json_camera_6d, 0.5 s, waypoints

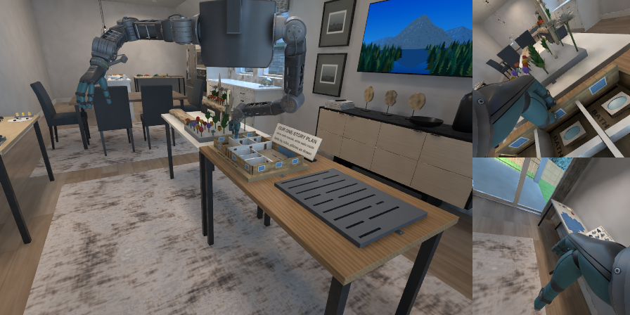R -525 -207 926, -2 93 37, -17 36 -92, 96, tips 15 -12 123, 21 106 124, 4 106 125, -13 107 122. L -6 -155 1650, -3 90 43, 40 40 -82, 3, tips 16 -35 124, 24 -54 126, 7 -53 126, -10 -43 56. Base. Camera 1366, 2 -93 -37
{"right": {"position": [-0.525, -0.207, 0.926], "rotation": [0.986, 0.077, -0.150, -0.168, 0.361, -0.917], "gripper": 0.096, "thumb": [0.015, -0.012, 0.123], "index": [0.021, 0.106, 0.124], "middle": [0.004, 0.106, 0.125], "ring": [-0.013, 0.107, 0.122]}, "left": {"position": [-0.006, -0.155, 1.650], "rotation": [0.915, -0.150, 0.376, 0.403, 0.401, -0.823], "gripper": 0.003, "thumb": [0.016, -0.035, 0.124], "index": [0.024, -0.054, 0.126], "middle": [0.007, -0.053, 0.126], "ring": [-0.010, -0.043, 0.056]}, "base": [0.000, 0.000, 0.000]}

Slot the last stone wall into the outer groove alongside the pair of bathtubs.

{"right": {"position": [-0.525, -0.208, 0.926], "rotation": [0.986, 0.077, -0.150, -0.168, 0.362, -0.917], "gripper": 0.096, "thumb": [0.015, -0.012, 0.123], "index": [0.021, 0.106, 0.124], "middle": [0.004, 0.106, 0.125], "ring": [-0.013, 0.107, 0.122]}, "left": {"position": [-0.008, -0.145, 1.653], "rotation": [0.915, -0.151, 0.374, 0.403, 0.401, -0.823], "gripper": 0.000, "thumb": [0.018, -0.053, 0.117], "index": [0.022, -0.044, 0.122], "middle": [0.006, -0.045, 0.122], "ring": [-0.010, -0.043, 0.056]}, "base": [0.000, 0.000, 0.000]}
